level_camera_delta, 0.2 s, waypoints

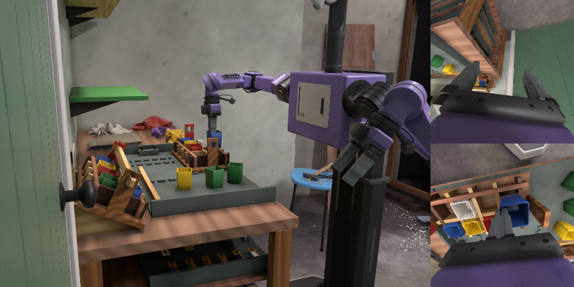R -10 309 1559, 1 100 -3, 34 -3 -94, 2. L 310 260 838, -57 82 5, -8 0 -100, 94. Base. Camera 470, 0 23 97, 100 -1 0

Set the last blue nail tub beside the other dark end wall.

R502553500500500500498 L501500500500499500500 B500500500
